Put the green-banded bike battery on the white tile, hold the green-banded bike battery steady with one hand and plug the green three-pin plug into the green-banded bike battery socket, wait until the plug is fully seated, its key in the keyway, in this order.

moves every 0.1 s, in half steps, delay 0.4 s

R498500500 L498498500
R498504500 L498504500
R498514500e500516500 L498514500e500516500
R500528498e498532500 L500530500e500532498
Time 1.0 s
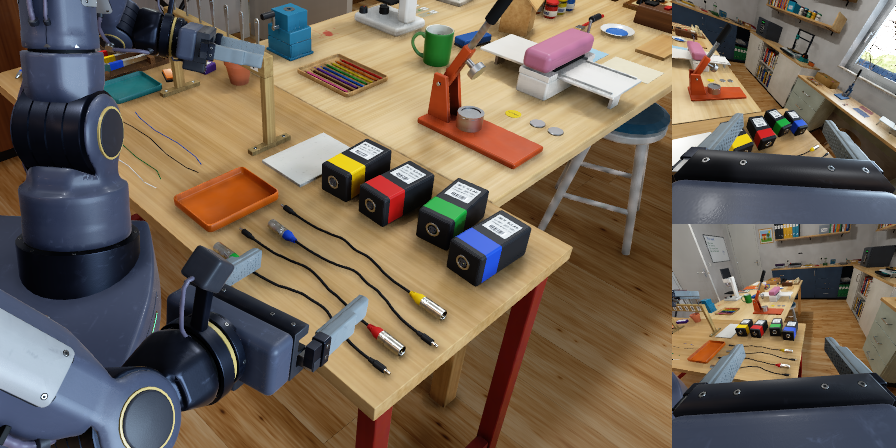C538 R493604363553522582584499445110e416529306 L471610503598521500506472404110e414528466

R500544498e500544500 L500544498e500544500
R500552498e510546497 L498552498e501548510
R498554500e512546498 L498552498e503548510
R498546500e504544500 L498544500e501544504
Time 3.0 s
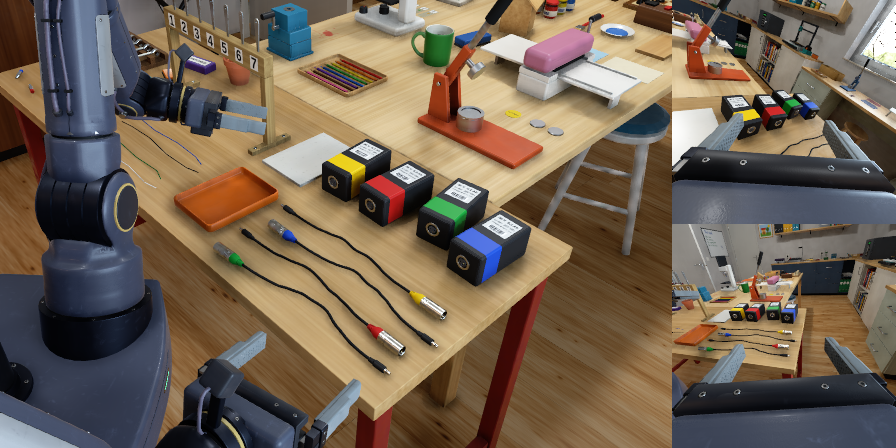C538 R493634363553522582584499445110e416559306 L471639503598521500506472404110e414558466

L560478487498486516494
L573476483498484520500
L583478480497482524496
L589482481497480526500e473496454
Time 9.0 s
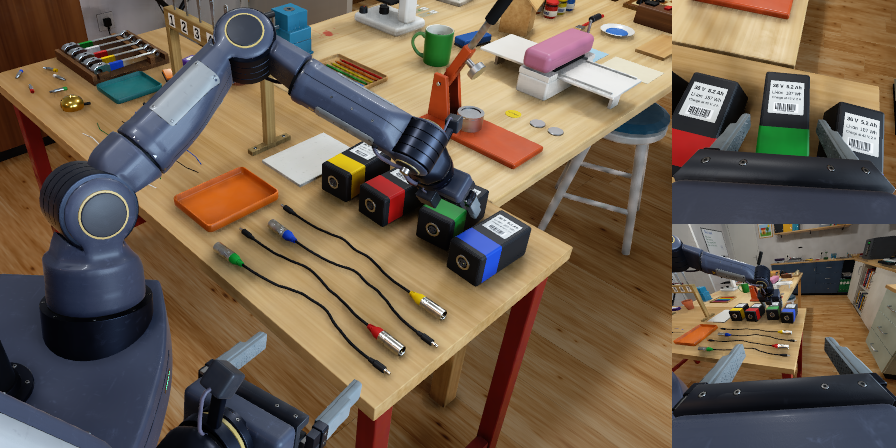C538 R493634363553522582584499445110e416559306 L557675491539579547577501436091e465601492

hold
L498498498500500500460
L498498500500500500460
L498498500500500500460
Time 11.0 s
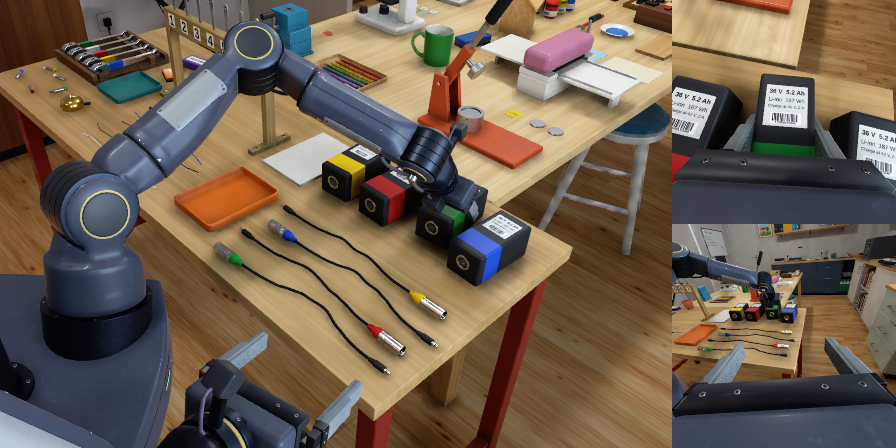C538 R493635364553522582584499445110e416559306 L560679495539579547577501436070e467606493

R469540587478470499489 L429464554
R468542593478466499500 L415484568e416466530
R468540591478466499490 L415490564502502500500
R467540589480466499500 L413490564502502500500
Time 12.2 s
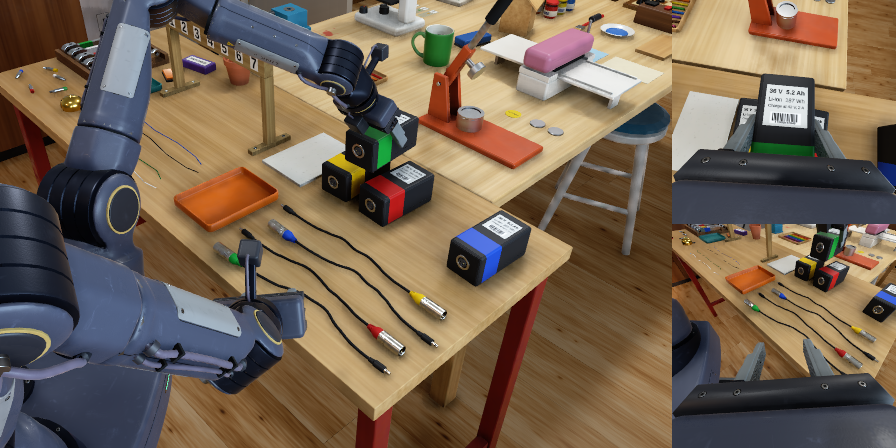C538 R479655409505553585599488501052e449564320 L527656521541579545574500433070e428580497

R469536585490462503500 L420498560500502500500e455492486
R469538585490462503500 L431520550
R469536583492464503500 L452544532
R472534577494466503500 L474564515
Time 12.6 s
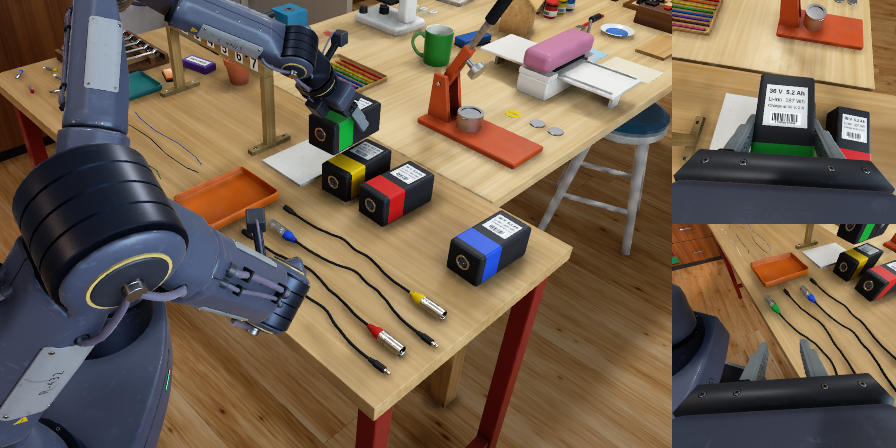C538 R473663427484561577595490528042e459569339 L509656535542579545573500432070e414575493

R475530569496468503500 L490566503
R481522552498476504500 L497554496
R486514534498484502500 L497538494
R492504515500492500500 L499514494
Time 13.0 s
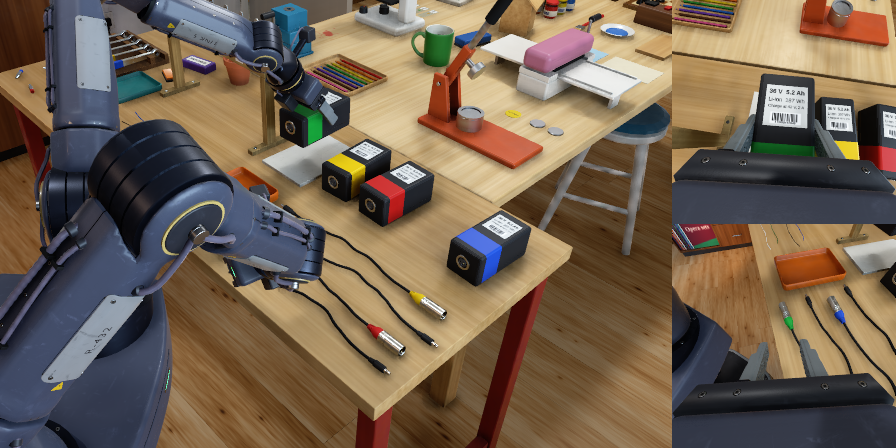C538 R466672448460566563583496556042e463578361 L494661547542579545573500431070e407575493

R495500505
hold
hold
hold
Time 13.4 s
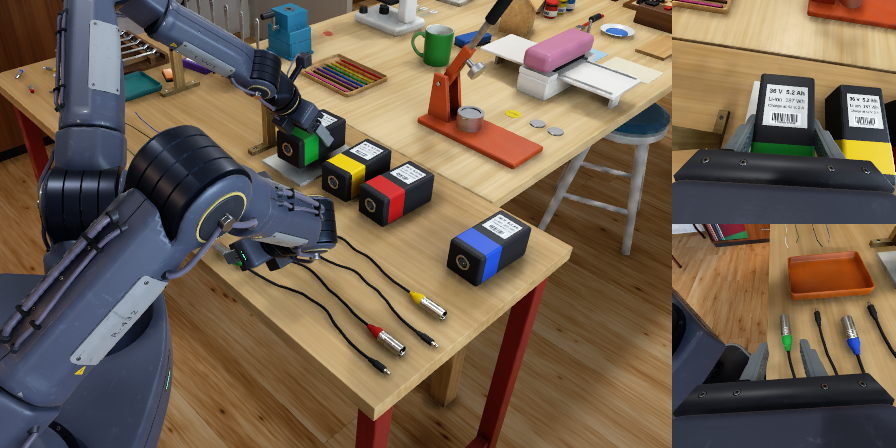C538 R462678459448567553571500570042e464587376 L493674548542579545573500431070e410579498

hold
hold
R497496496 L497492496
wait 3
L498500498
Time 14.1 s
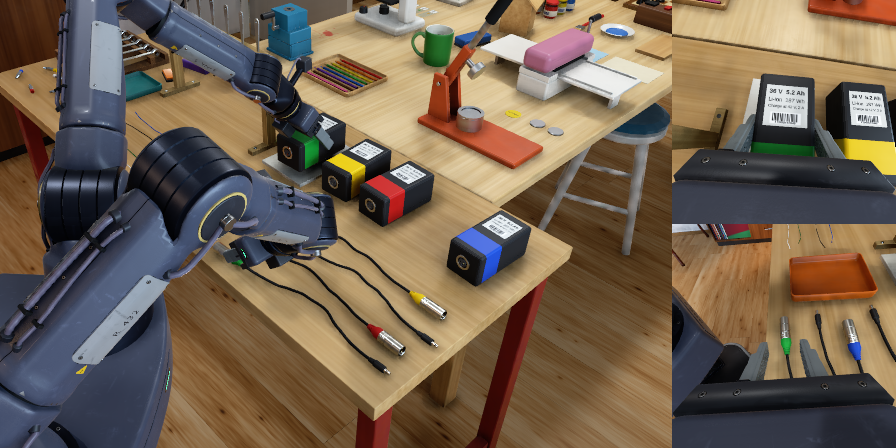C538 R462678460447567552570500571042e464588376 L493675548542579545573500431070e411580499

L499508496
L497512496
L498514498500500498514
L496508498500500498512
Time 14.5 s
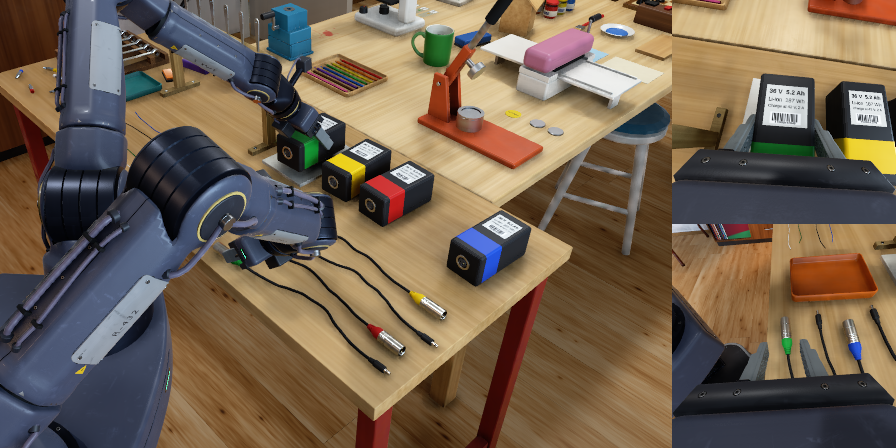C538 R462678460447567552570500571042e464587376 L493675548542579545573500431070e411580498

hold
L497498496500500500500
hold
hold
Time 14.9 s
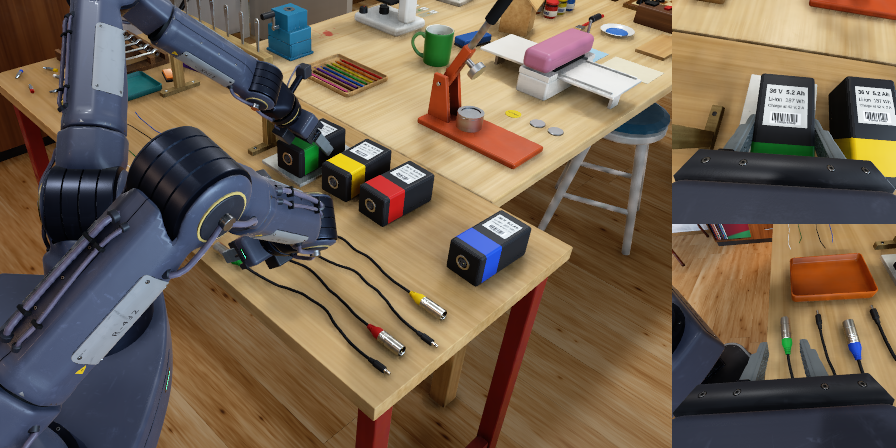C538 R462678460447567552570500571042e464588376 L493678548542579545573500431070e411582500

hold
hold
hold
R491508507500500500497 L498500500496500503500
R484520514500500500494 L498502500493500507500
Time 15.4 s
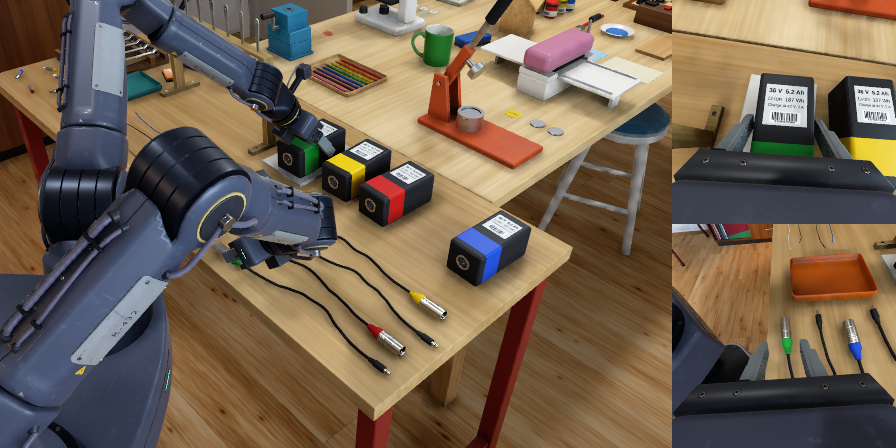C538 R462678460447567552570500571042e464588376 L493678548542579545573500431082e411582500

R477532521500498500500 L498504498488500513500
R475536523500498500492 L496506498482500518500
R475532521 L496508498477500521500
R482524518500500498466 L494508497475500523500
R487514508 L497506494477500521500
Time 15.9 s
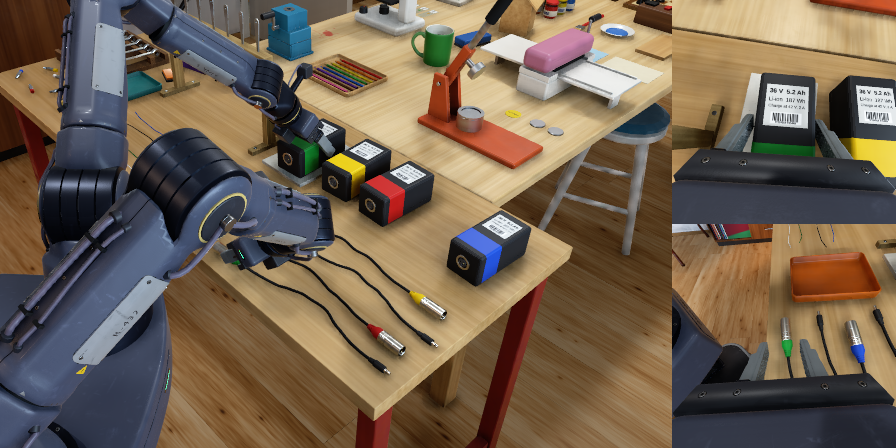C538 R461679461447567552570500571042e464589378 L493679548541580543573500431082e412582501

L497506496479500520500
R496504498 L497504496484500514500
L496502498489500511500
hold
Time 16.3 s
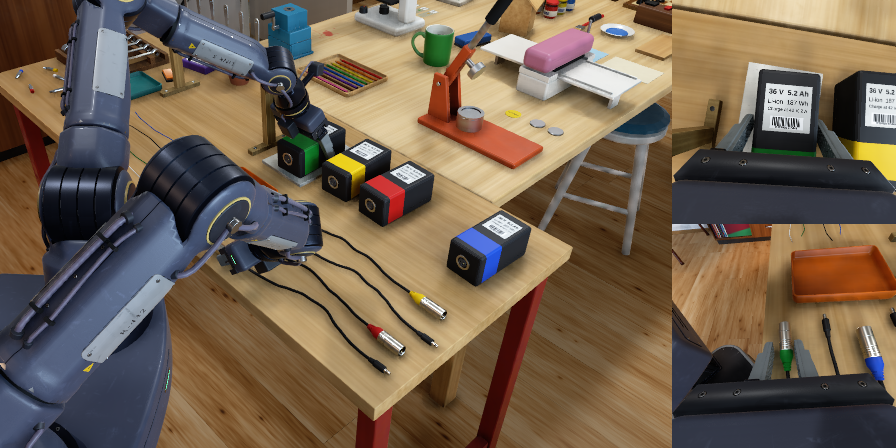C538 R456686466447567551569500572020e464594383 L492681548528591530573500431082e412589506

hold
L498498498500500500500
hold
R496502498
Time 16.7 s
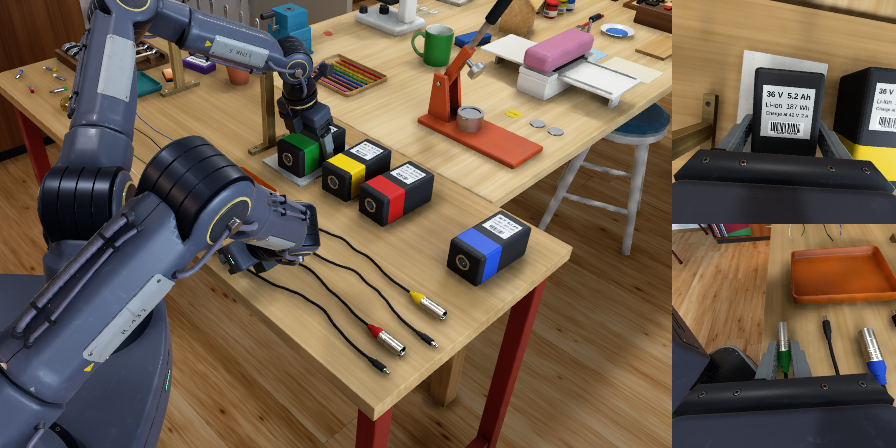C538 R455687467447567552569500572017e464594383 L492682547517597518573500431082e415594509

R496488498
R498468500
R501442504502506502500
R505430509501514506500
R510438517501526510500
R513456526500532512500
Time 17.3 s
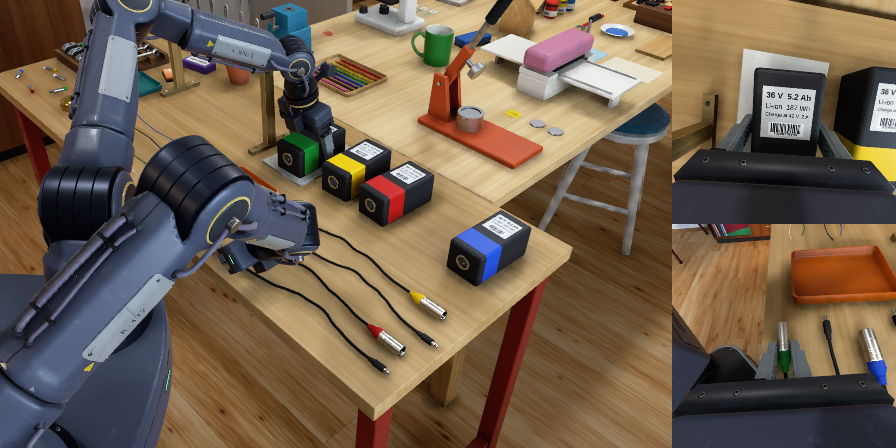C538 R455686467447567551569500572017e464594383 L492682547516597518573500431082e416594509

R514472530500536512500 L498498500
R514484530500536512500e492492501
R516490530502538512500e496496501
R517494528502538512500
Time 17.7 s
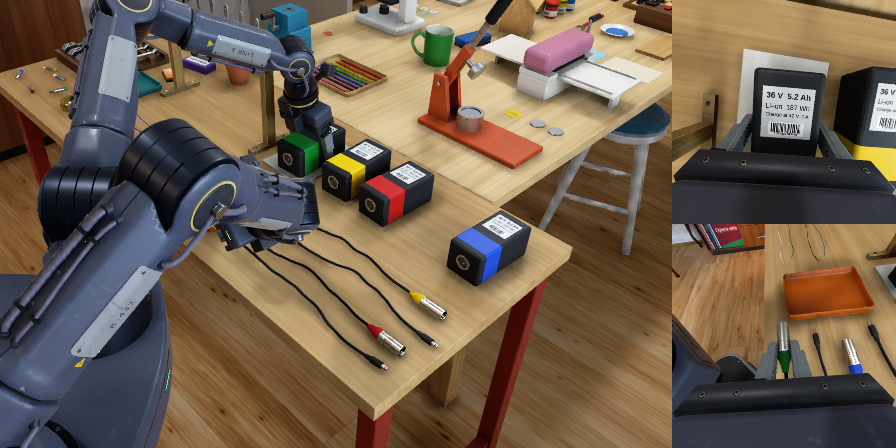C538 R456675468449566555574502567017e461587380 L492682547517597518573500431082e415594509

R519496527502538512500
R519496527500536512500
R517496526500538514500
R515496526500538512500
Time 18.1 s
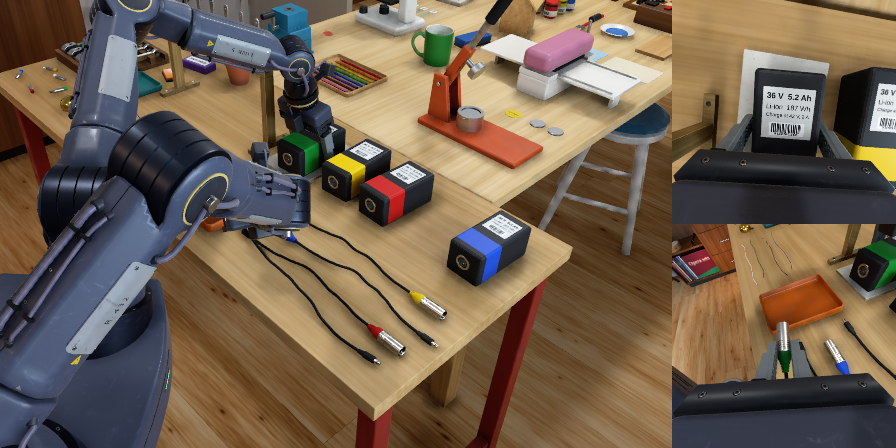C538 R459671475458561567588509546017e460585379 L492682547517597518573500431082e415594509

R517496526502538512500
R519496527502538512500
R519496527500538512500
R517496524500536512500e520522499
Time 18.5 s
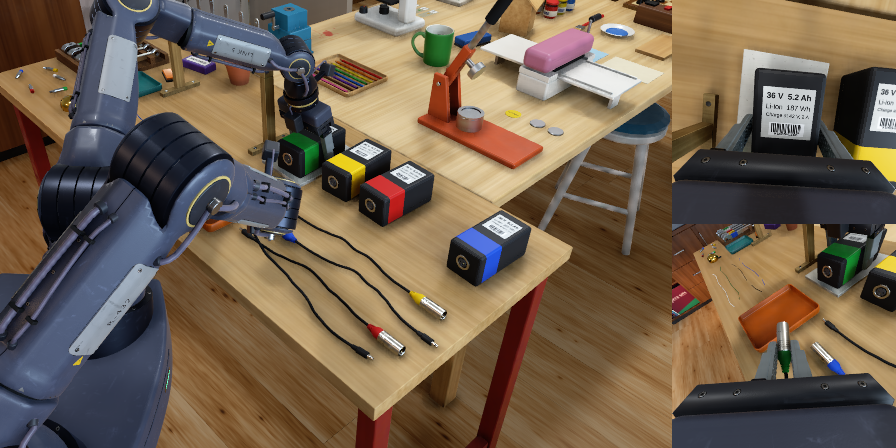C538 R464670482474557578597519518017e460585379 L492682547517597518573500431082e415594509

R514496520501530510500e499508510
R512498516501524508500e470492527
R508496515501522506500e449482540
R512498518501528508500
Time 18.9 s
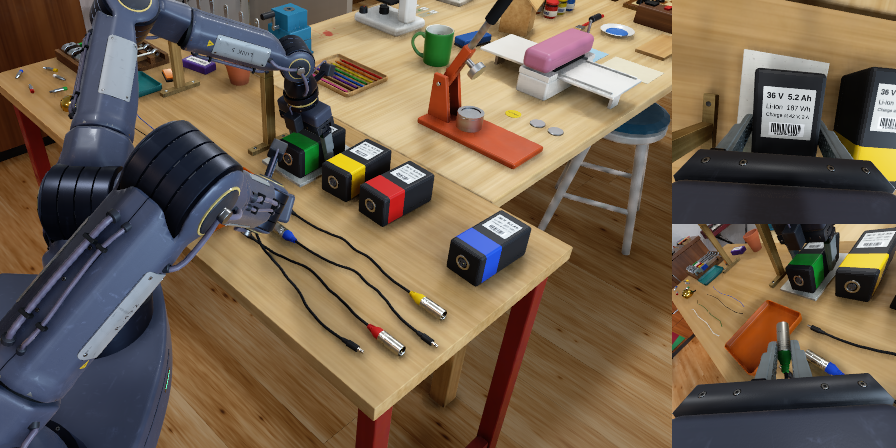C538 R468669487491555583596528492017e463588379 L492682547517597518573500431082e415594509

R516496520501534510500
R519496523500536512500
R519496523502538512500
R519496523502538512500
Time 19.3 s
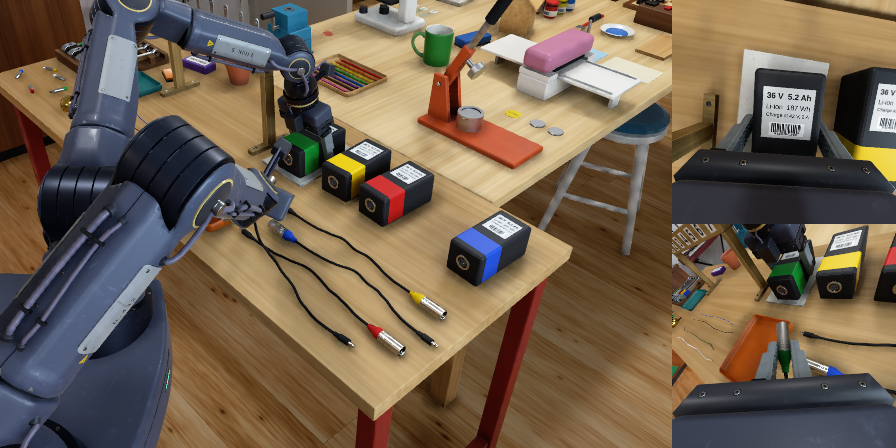C538 R471669491502555584591534476017e459587383 L492682547517597518573500431082e415594509

R515494524502538512500
R516496520500536512500
R514500518501532510500
R512498516501528508500
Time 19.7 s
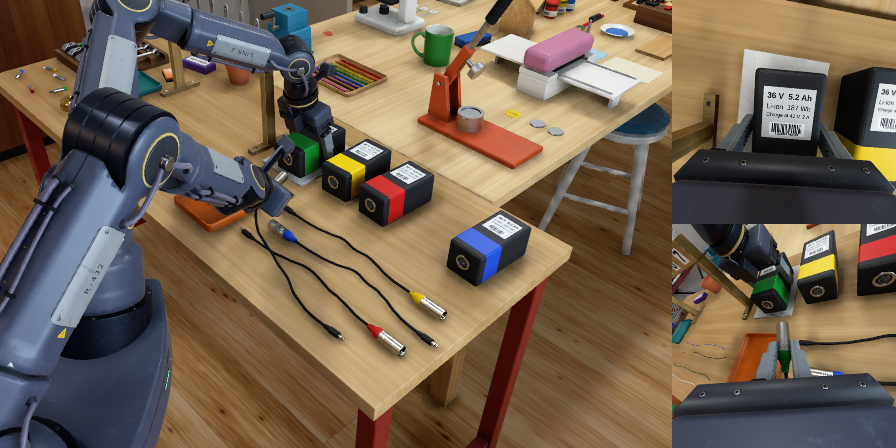C538 R475669496519555581578542453017e443585393 L492682547516597518573500431082e416594509

R507498509499520506500
R503496504500512504500
hold
hold
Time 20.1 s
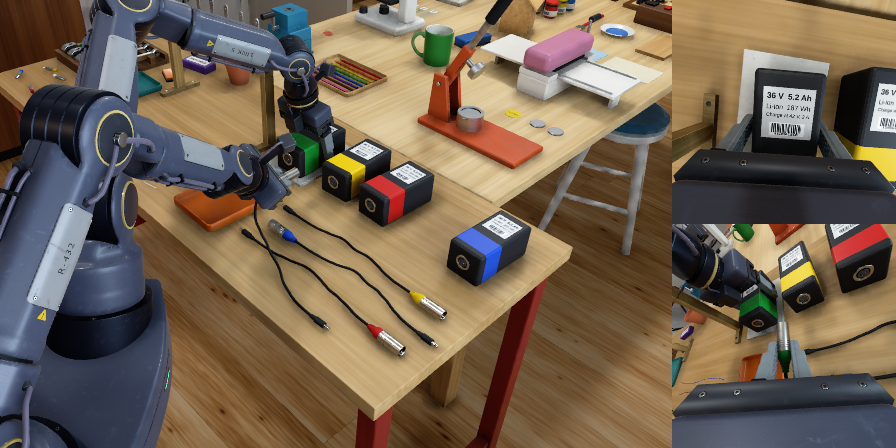C538 R478669501534557575560548436017e430588401 L492682547517597518573500431082e416594509

hold
R498500500 L498498498500500500460
R493502507504498502500 L498498498500500500460
R486506518507494505500 L500498498500500500460
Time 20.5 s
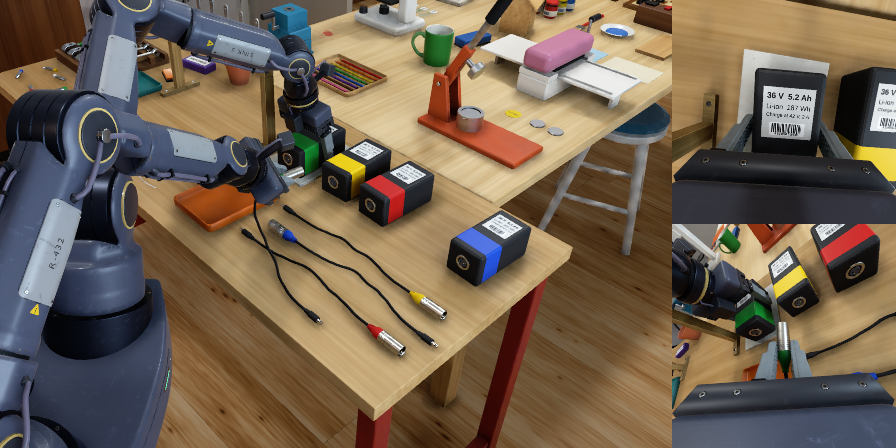C538 R480669503539558571552550431017e426590404 L492682547517597518573500431082e416594509

R478510531513490510500
R468514542515488512500 L498498500500500500460
R461518552518486516500e543540511 L498498500500500500490
R459518557520484517500e547550512 L498498500500500500490
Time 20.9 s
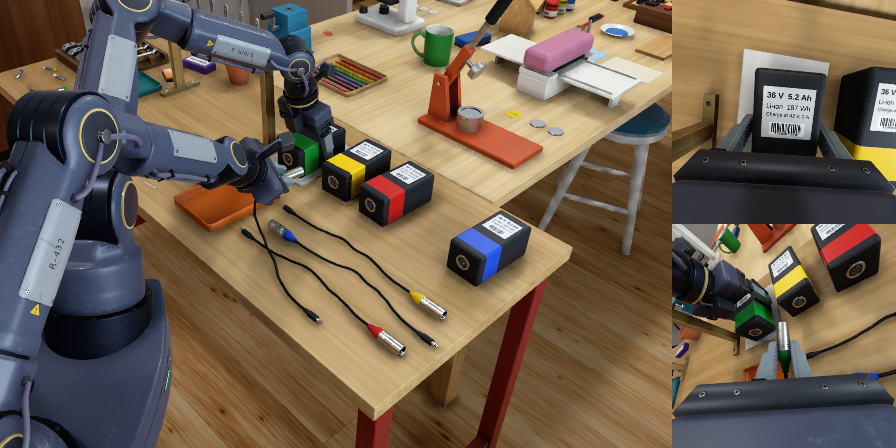C538 R479669503539558572552551431017e426590404 L492682547516597518573500431082e416594509

R467520552518486516500e551554508 L498498500500500500490
R478518546514488514500
R494516533511492507500
R505514521
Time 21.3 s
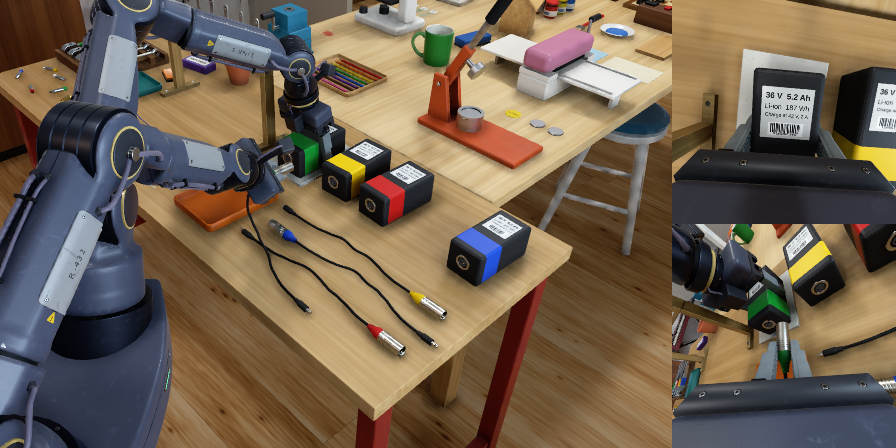C538 R474672512528553580552562441017e433596406 L492682547517597518573500431070e416594509

R505508511
hold
hold
hold
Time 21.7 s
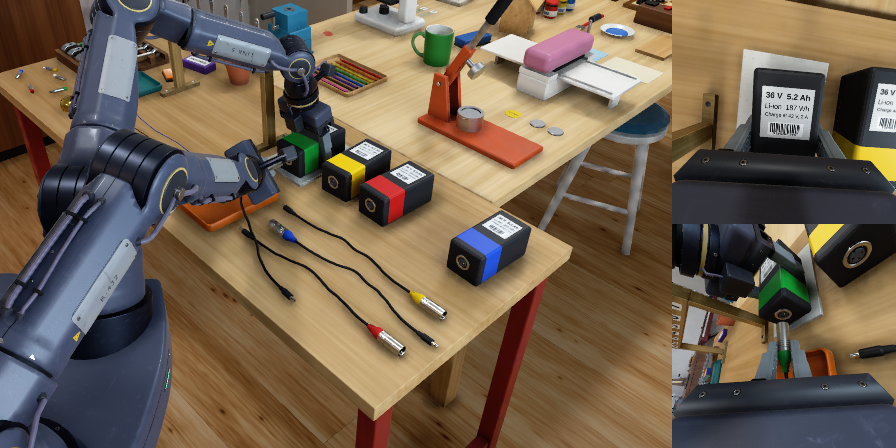C538 R469677522516547587550572452017e443607407 L492682547517597518573500431070e416594509

R500498502
R503498504500500502500
R507498507
R507496507
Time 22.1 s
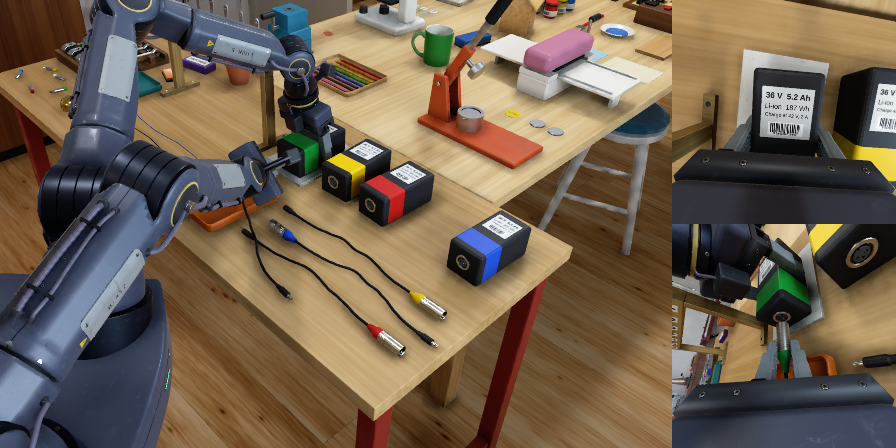C538 R470678524516546587550572453017e445610407 L492682547517597518573500431070e416594509

R503498506502500500500
R503498504
R504498502
R502496500
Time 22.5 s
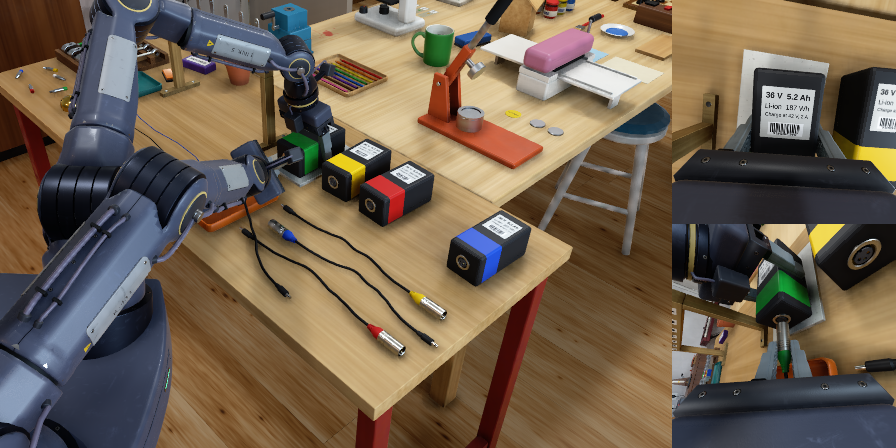C538 R471678525516546587550573452017e448612406 L492682547517597518573500431070e415594509

R500496500
R500494500
R500496498
R500496496
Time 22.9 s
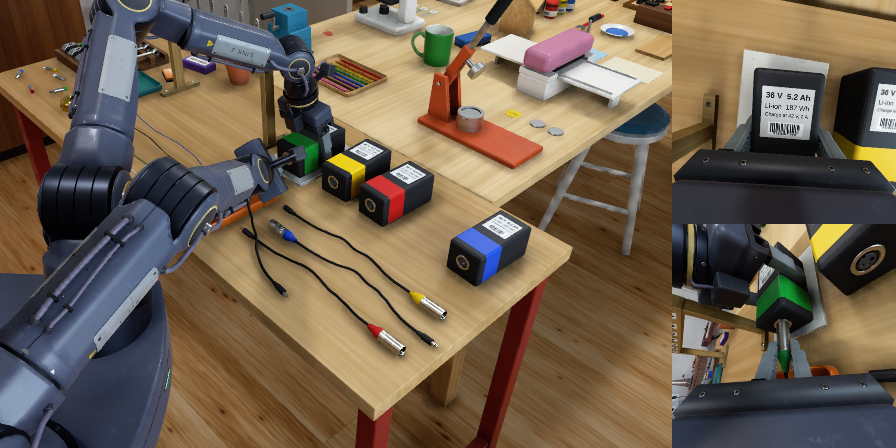C538 R473678526516546588549573453017e451615406 L492682547517597518573500431070e415594509

R500498496
R498500498
R498498500
hold
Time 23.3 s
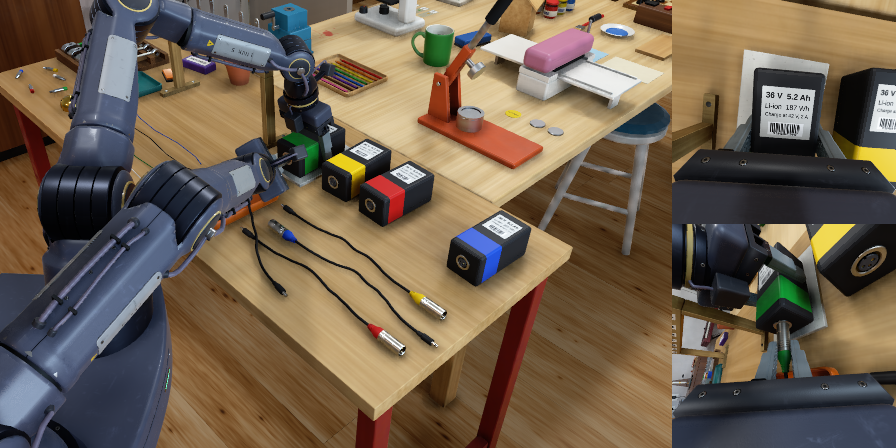C538 R473678527515546587549573453017e452616406 L492682547517597518573500431070e415594509

R498496500
R502498500
hold
hold
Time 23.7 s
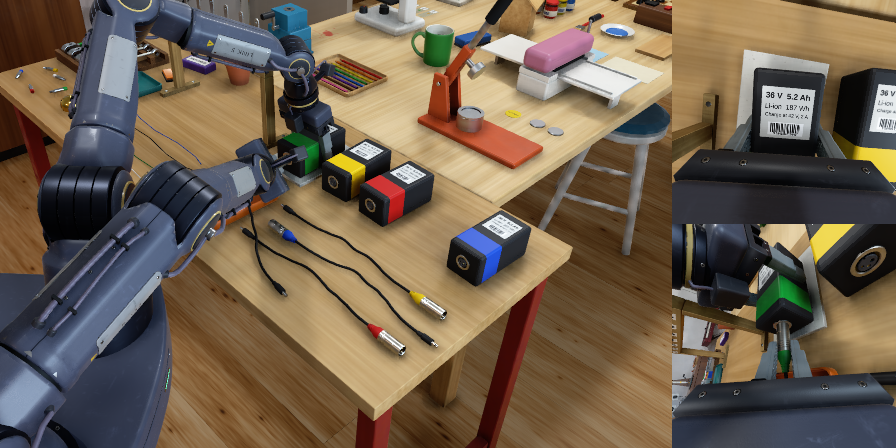C538 R473678527515546588549573453017e452616406 L492682547517597518573500432070e416594509

hold
R503496504
R507496507
R511496509
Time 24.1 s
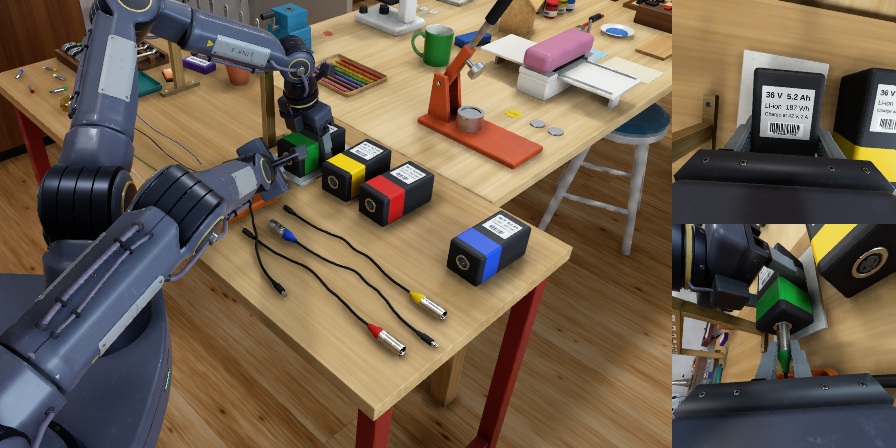C538 R473678527515546588550573453017e453617406 L492682547517597518573500431070e415594509

R513496510
R515494512
R517494512
R515494508
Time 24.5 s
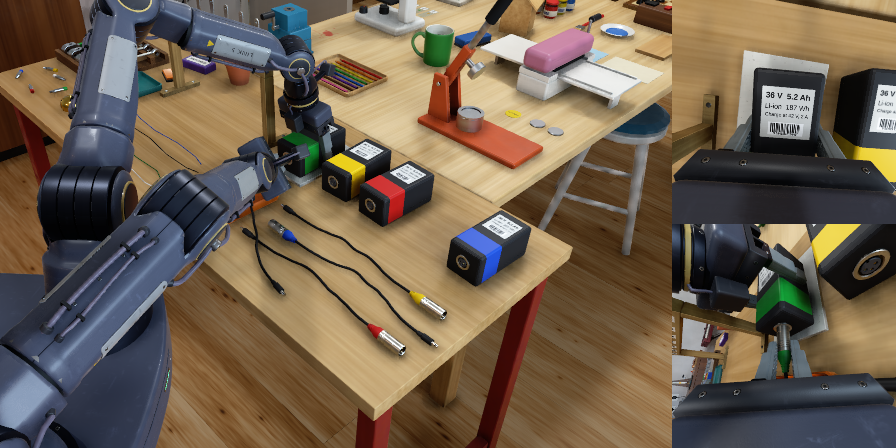C538 R474678528515546587549573453017e454619405 L492682548517597518573500431070e416594509

hold
R504494500
R499496496
R493498493
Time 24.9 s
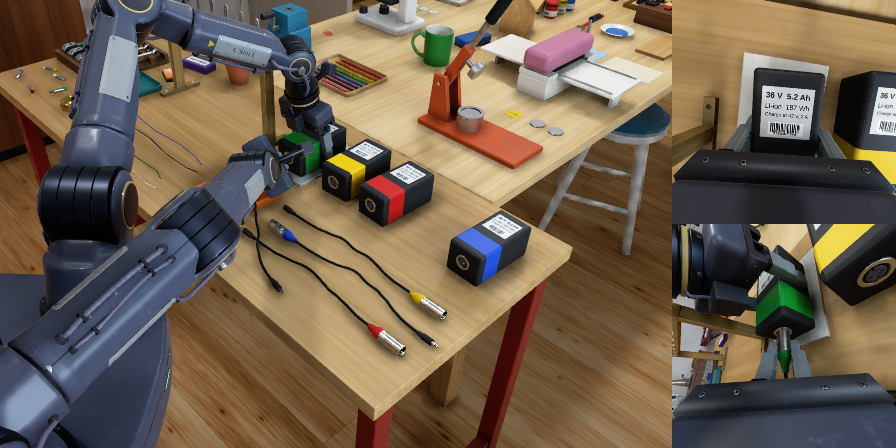C538 R475678530514547587549573453017e457625405 L493682548517597518573500431070e416595509

R491498493
R493498493
hold
R495498495
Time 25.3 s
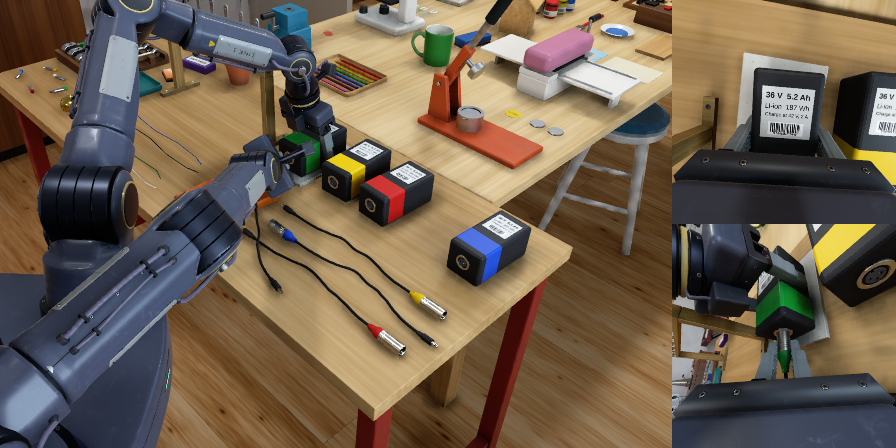C538 R476678530515546587549573453017e457624405 L493682548517597518573500431070e416594509

hold
hold
R497498496500500500516
hold
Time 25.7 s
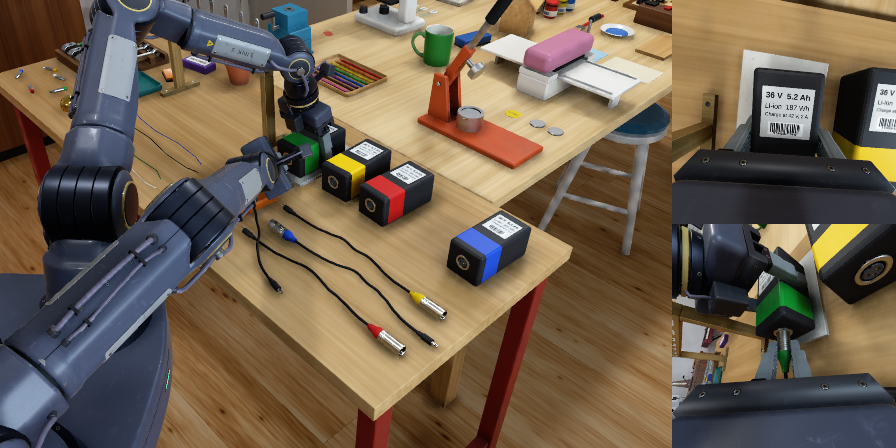C538 R475678529516546588549573453017e455622405 L492682547517597518573500431070e415594509

hold
hold
hold
R496498498
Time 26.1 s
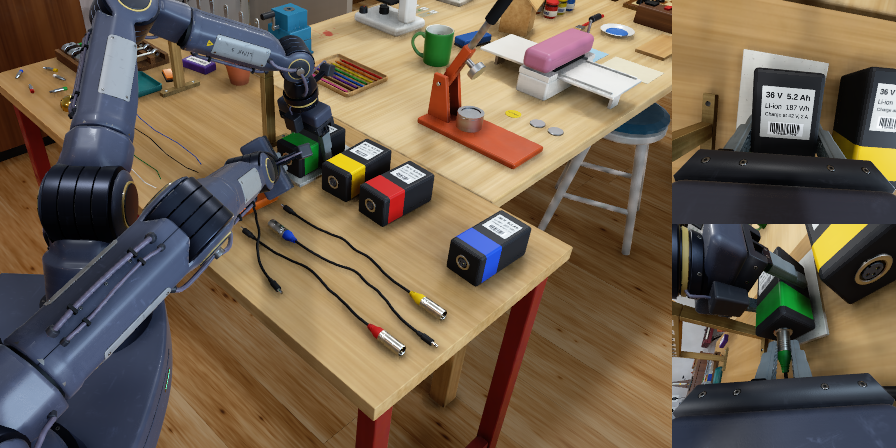C538 R475678529516546588549573453017e455621405 L492682547517597518573500431070e415594509

hold
hold
L498498498500500500514
hold
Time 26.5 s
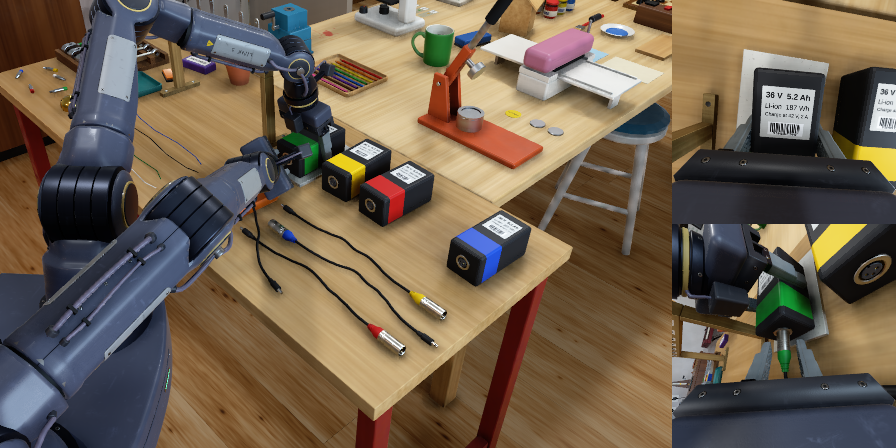C538 R475678529516546588549573453033e455621405 L492682547517597518573500431070e415594509

hold
hold
hold
hold
R497496496
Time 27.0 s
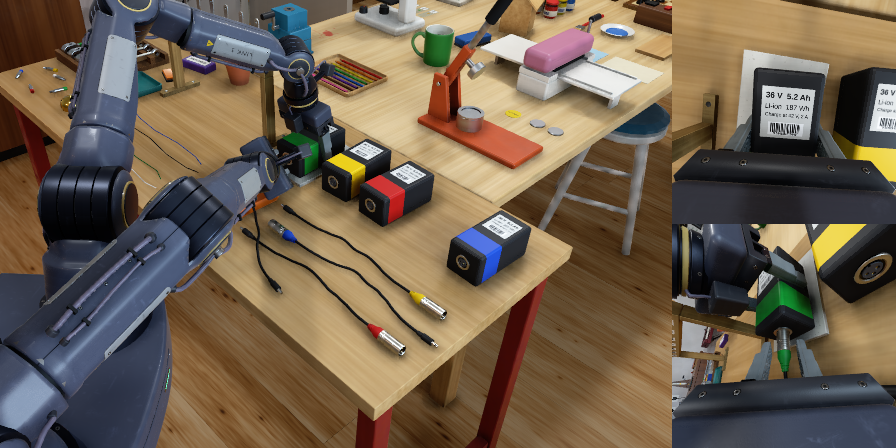C538 R475678529516546588549573453033e455621405 L492682547517597518573500431070e415594509

R494490485
R489484472
R488474454500500498500
R486468438 L498494498
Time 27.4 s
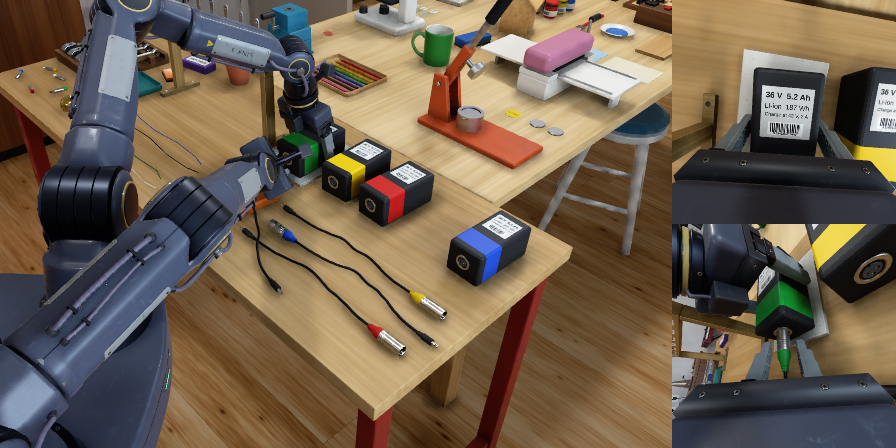C538 R475678529516546588549573453033e455621405 L492682547517597518573500431084e415594509

R484458421 L498484498
R480454415 L498470498500500500500
R480458421 L498454498
R479464429 L496440498
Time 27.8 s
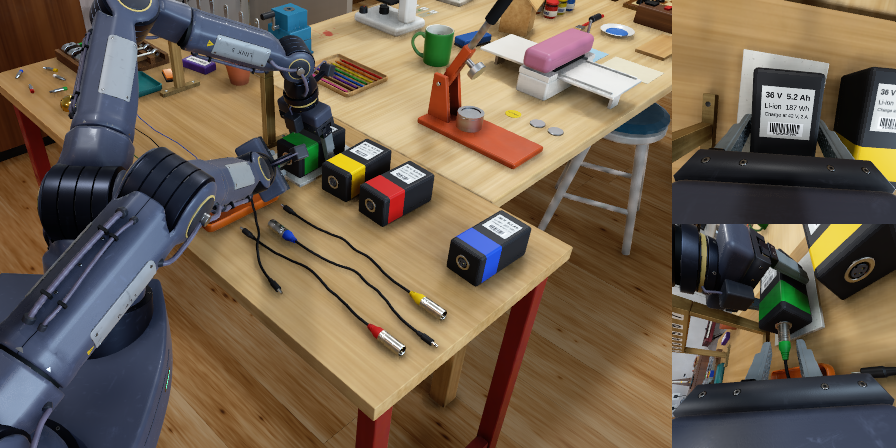C538 R473675522516545588550573453033e450611405 L492682547517597518573500431084e415594509

R483472445 L491428491
R487480462 L486420484
R491490479 L484424480
L486434480
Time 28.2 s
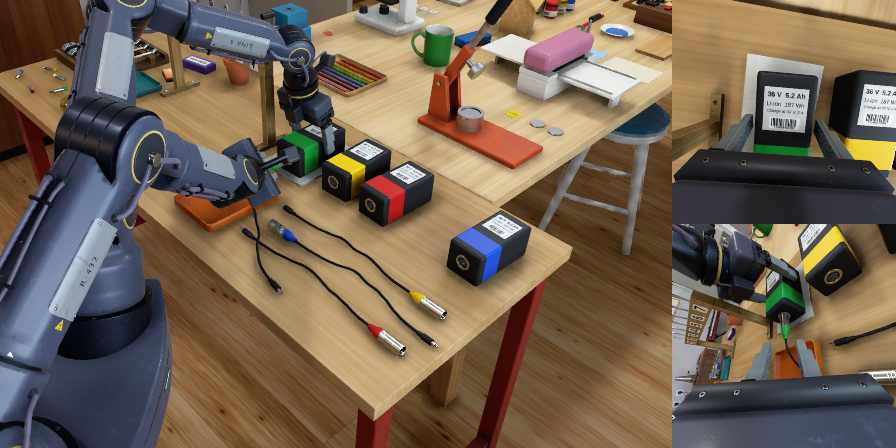C538 R470666506516545588550573453033e440590399 L492676547517597518573500431084e415592508

L488452482
R498498500 L492466487
L493482493
L496492498
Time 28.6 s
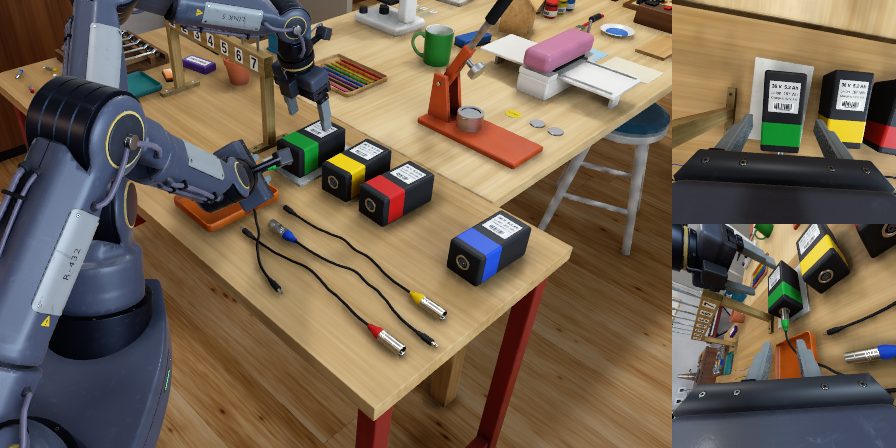C538 R468663499516546588550573453033e436583395 L490660544517597518573500431084e412583501

hold
hold
hold
hold
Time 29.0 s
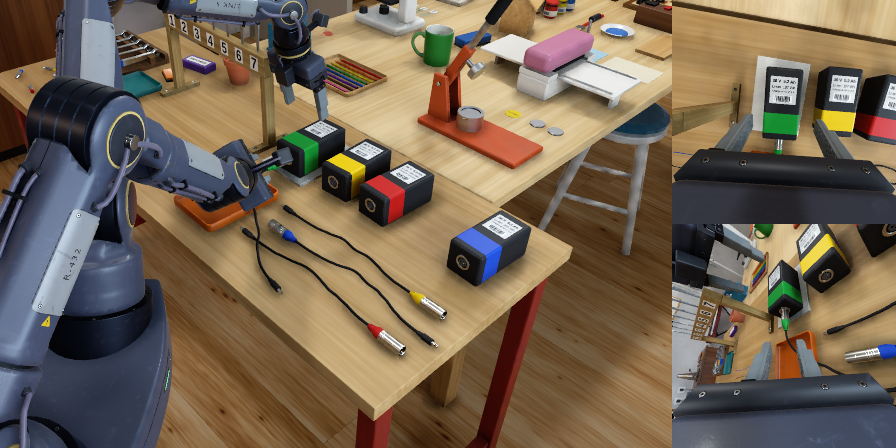C538 R468663499516546588550573453033e436583394 L488655542517597518573500431084e410579497

hold
hold
hold
hold
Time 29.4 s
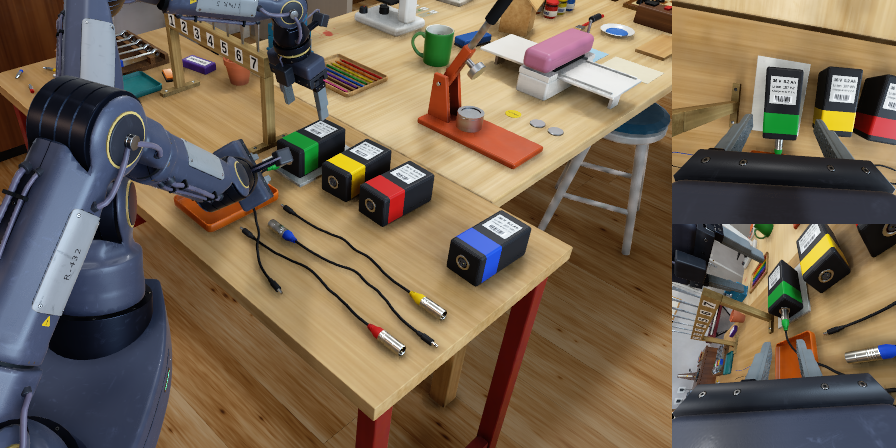C538 R468663499516546588550573453033e436583394 L488655542517597518573500431084e410579497

hold
hold
hold
hold
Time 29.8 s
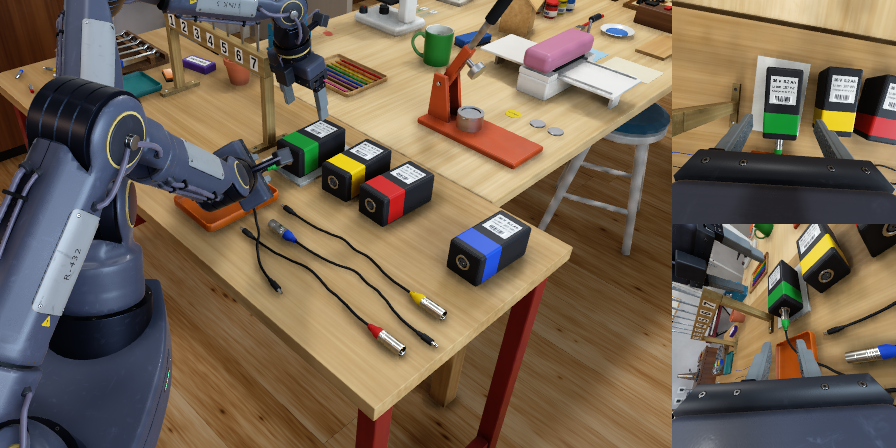C538 R468663499516546588550573453033e436583394 L488655542517597518573500431084e410579497

hold
hold
hold
hold
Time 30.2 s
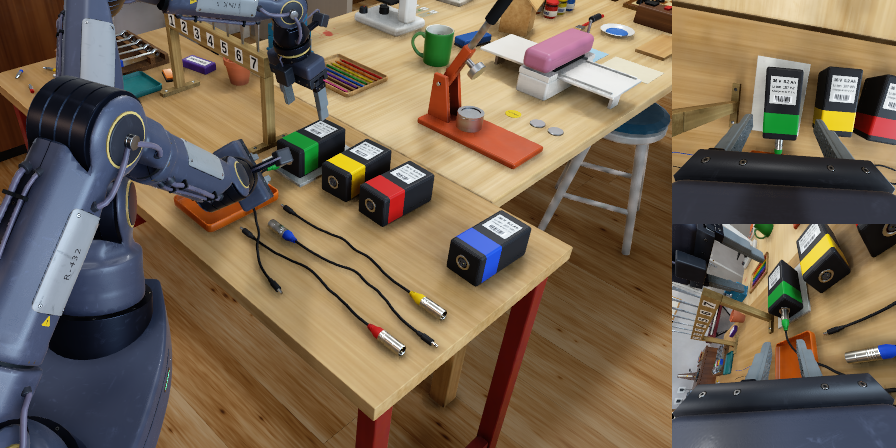C538 R468663499516546588550573453033e436583394 L488655542517597518573500431084e410579497

hold
hold
hold
hold
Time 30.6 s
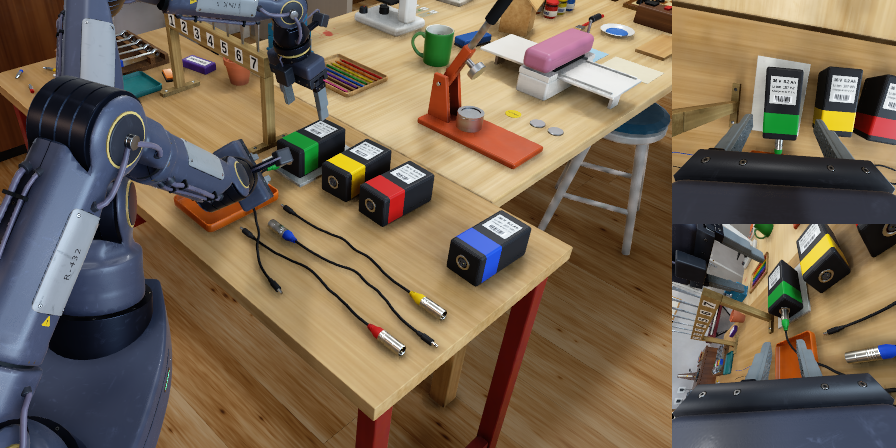C538 R468663499516546588550573453033e436583394 L488655542517597518573500431084e410579497

done
